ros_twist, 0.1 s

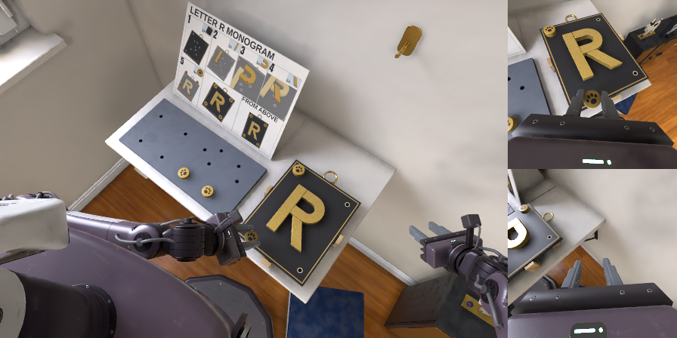R 490 -440 104, 54 39 -75, 59 -81 0, 40. L 311 -63 79, 47 -45 -76, -69 -72 0, 32. Base. Camera 125 -172 906, 39 20 -90, 41 -91 -2

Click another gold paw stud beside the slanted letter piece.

right_twist: {linear: {x: 0.000, y: 0.000, z: 0.000}, angular: {x: 0.00, y: 0.00, z: 0.00}}
right_gripper: {position: 0.040}
left_twist: {linear: {x: -0.074, y: -0.228, z: 0.000}, angular: {x: 0.02, y: 0.01, z: -0.25}}
left_gripper: {position: 0.000}
cmd_vel: {linear: {x: 0.000, y: 0.000}, angular: {z: 0.00}}
